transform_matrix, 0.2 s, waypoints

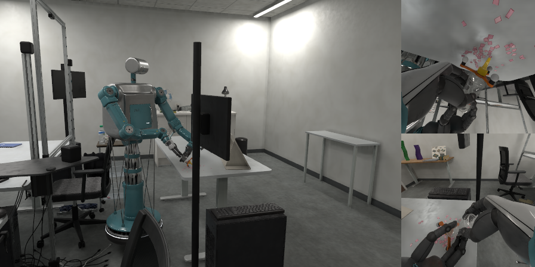R 422 122 111, 42 53 -74, 70 -70 -11, 20, tips 12 32 123, 24 65 124, 8 70 124. L 437 146 86, 51 -86 6, 45 33 83, 20, tips 15 -33 123, 24 -69 125, 7 -67 124. Base. Camera 1846 -1386 626, -62 76 -17, 77 63 1
right matrix: 0.576 0.702 0.418 0.422 0.473 -0.704 0.530 0.122 0.667 -0.107 -0.738 0.111; gripper: 0.020; thumb: 0.012 0.032 0.123; index: 0.024 0.065 0.124; middle: 0.008 0.070 0.124
left matrix: 0.733 0.451 0.509 0.437 0.393 0.329 -0.859 0.146 -0.555 0.830 0.064 0.086; gripper: 0.020; thumb: 0.015 -0.033 0.123; index: 0.024 -0.069 0.125; middle: 0.007 -0.067 0.124
base: 0.000 0.000 0.000

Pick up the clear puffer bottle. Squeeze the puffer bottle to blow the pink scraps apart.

right matrix: 0.578 0.701 0.418 0.423 0.472 -0.705 0.529 0.120 0.666 -0.108 -0.739 0.111; gripper: 0.006; thumb: 0.015 0.049 0.116; index: 0.023 0.058 0.121; middle: 0.006 0.060 0.121
left matrix: 0.733 0.450 0.509 0.437 0.393 0.330 -0.858 0.148 -0.555 0.830 0.065 0.085; gripper: 0.005; thumb: 0.017 -0.049 0.116; index: 0.022 -0.060 0.123; middle: 0.006 -0.058 0.121
